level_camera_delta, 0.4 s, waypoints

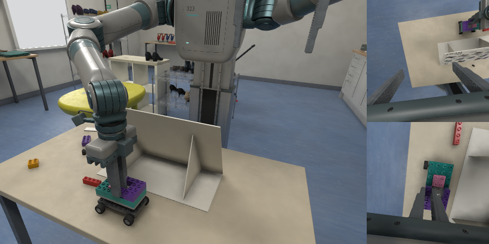R -158 409 446, 0 100 0, 38 0 92, 15. L 181 34 466, 0 100 0, -92 0 39, 128. Base. Camera 1249, 1 42 91, 100 -3 0

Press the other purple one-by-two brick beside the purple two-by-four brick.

R500508500500500500485 L500500500500500500500 B500500500
